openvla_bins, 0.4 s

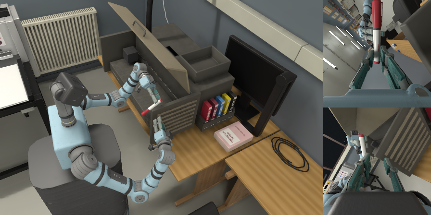R -7 83 1340, -12 -59 80, 57 62 54, 36. L -28 -36 1384, 41 80 -44, 47 22 85, 16. Camera 2112, 5 -68 -73

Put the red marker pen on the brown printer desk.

114 117 121 141 127 125 76 150 137 114 119 121 128 1
